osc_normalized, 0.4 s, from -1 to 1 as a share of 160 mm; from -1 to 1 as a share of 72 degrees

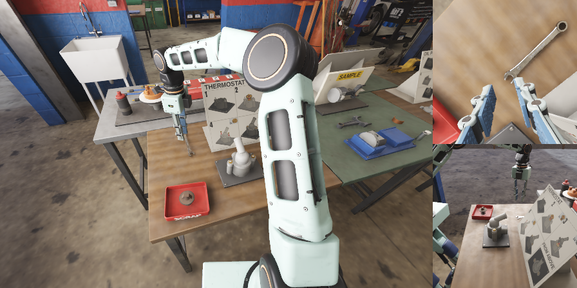R 533 261 996, -1 -1 -100, 98 -21 -1, 30. Base. Camera 1 134 1459, 71 -1 -71, -2 -100 0

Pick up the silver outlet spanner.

[0.242, 0.222, -0.059, -0.004, 0.002, 0.664, 0.56, 0.000, 0.000, 0.000]
